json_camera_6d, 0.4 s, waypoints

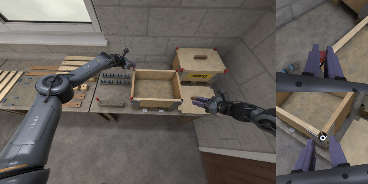R 374 57 591, -45 -15 88, 78 -56 30, 30. L -37 -230 778, 59 -10 80, 62 70 -37, 15. Base. Head 6 62. Camera 866, 0 -47 -88
{"right": {"position": [0.374, 0.057, 0.591], "rotation": [-0.444, -0.817, -0.368, 0.777, -0.555, 0.297], "gripper": 0.030}, "left": {"position": [-0.037, -0.230, 0.778], "rotation": [0.517, -0.711, -0.476, 0.617, 0.695, -0.369], "gripper": 0.015}, "base": [0.000, 0.000, 0.000], "head": [0.106, 1.081]}

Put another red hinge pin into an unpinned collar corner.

{"right": {"position": [0.374, 0.057, 0.591], "rotation": [-0.443, -0.817, -0.368, 0.777, -0.555, 0.298], "gripper": 0.030}, "left": {"position": [-0.037, -0.214, 0.809], "rotation": [0.517, -0.711, -0.476, 0.617, 0.695, -0.368], "gripper": 0.030}, "base": [0.000, 0.000, 0.000], "head": [0.107, 1.081]}
